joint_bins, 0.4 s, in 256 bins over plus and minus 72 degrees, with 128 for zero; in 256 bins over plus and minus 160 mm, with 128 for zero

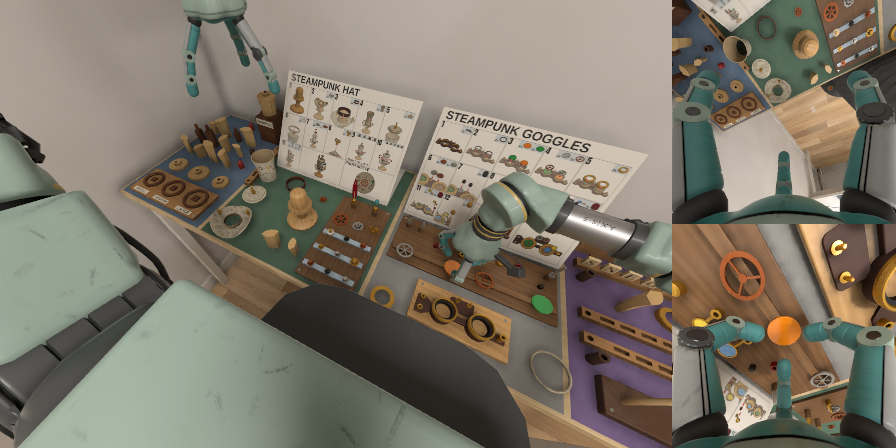R joints 80 29 -96 102 -131 98 107, 475 -110 840, 0 0 -100, -47 88 0, 47, tips 0 -32 132, 27 16 133, -27 16 132. L joints -20 142 12 87 -70 96 -111, 451 419 1183, 0 0 -100, 0 -100 0, 142, tips 0 82 147, 71 -41 147, -71 -41 147. Torso joints 361. Base. Head 26 53. Camera 92 34 1386, 53 27 -80, 45 -90 0

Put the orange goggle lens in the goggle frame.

127 128 128 128 128 127 128 85 128 128 128 128 128 128 128 128 128 128 128 128 128 128 128 128 255 128 128 128 128 128 128 128 128 128 128 128 128 128 128 128
